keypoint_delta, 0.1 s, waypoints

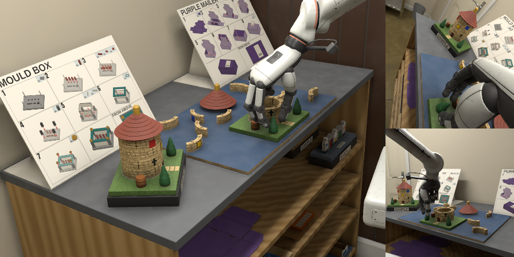R 179 641 1387, 0 100 1, -94 0 -33, 33, tips 21 38 176, 34 92 178, 9 93 178, -14 58 82, -32 59 74. Base. Camera 708, -3 43 90, 100 6 0

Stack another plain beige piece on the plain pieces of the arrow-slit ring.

R494476502510500501488499495t500494500i500507500m500506500r500499506l501498506 B500500500
